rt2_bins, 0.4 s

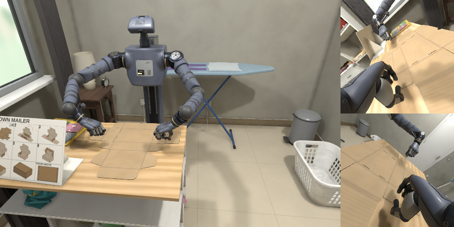R 613 -181 53, 1 15 -99, 4 99 15, 9, tips 17 29 106, 18 62 107, 6 44 74, -10 40 66, -21 39 59. L 621 195 53, 2 -15 -99, -9 98 -15, 7, tips 17 -29 105, 19 -59 106, 6 -43 73, -10 -40 65, -21 -39 58. Base. Camera 1597 385 745, -87 -13 -47, -12 99 -3

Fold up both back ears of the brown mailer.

0 135 126 126 127 129 136 235 128 128 128 128 129 128 128 128 128 128 128 128 128 128 128 126 129 126 129 129 116 237 128 128 128 128 124 129 128 128 129 128 128 129 128 128 129 128 128 128
